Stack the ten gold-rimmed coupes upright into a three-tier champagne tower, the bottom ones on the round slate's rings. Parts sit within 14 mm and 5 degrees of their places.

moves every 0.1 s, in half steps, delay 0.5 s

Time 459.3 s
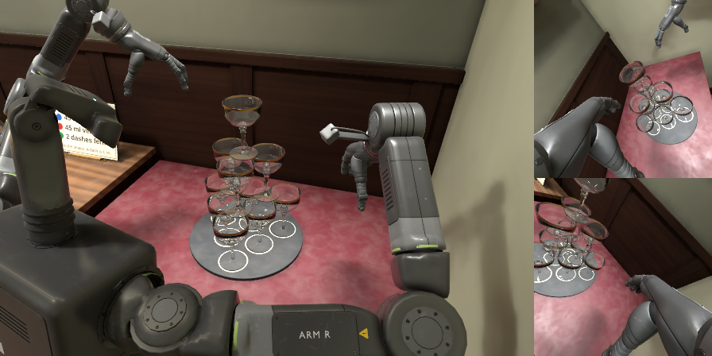C533 R544607403500600500497500600096t515481619i521613620m504613622r487614618l472609599e547604317 L429570452500600500407500462096t515519619i521387620m504387622r487387618l472390599e354578448

hold
hold
hold
hold
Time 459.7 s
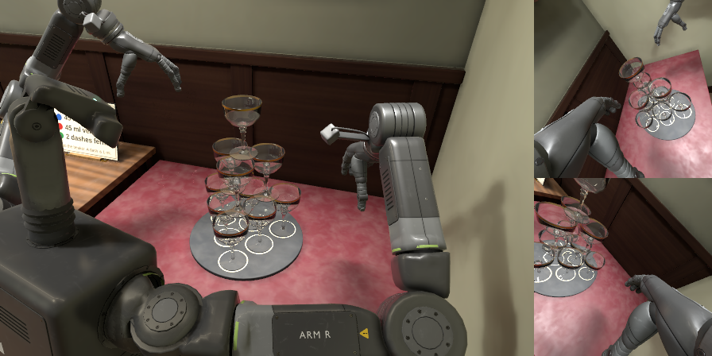C533 R544607403500600500497500600096t515481619i521613620m504613622r487614618l472609599e547604317 L426571452500600500407500462096t515519619i521387620m504387622r487387618l472390599e350579447

hold
hold
hold
hold
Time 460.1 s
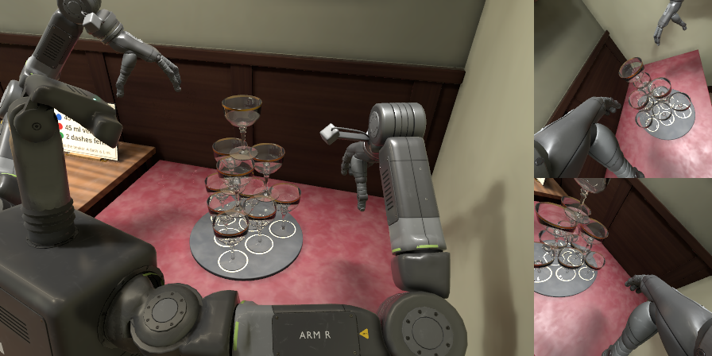C533 R544607403500600500497500600096t515481619i521613620m504613622r487614618l472609599e547604317 L426571452500600500407500462096t515519619i521387620m504387622r487387618l472390599e350579447

hold
hold
hold
hold
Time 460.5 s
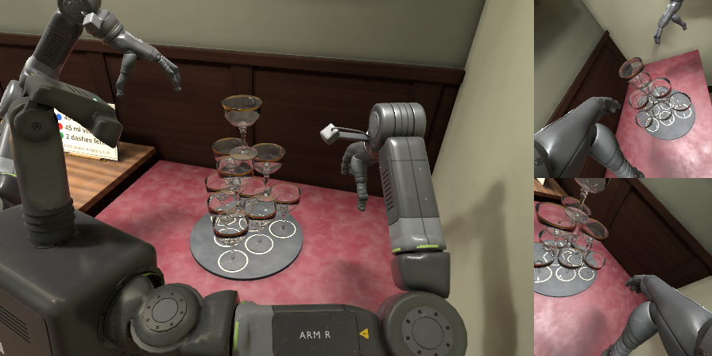C533 R544607403500600500497500600096t515481619i521613620m504613622r487614618l472609599e547604317 L426571452500600500407500462096t515519619i521387620m504387622r487387618l472390599e350579447

done
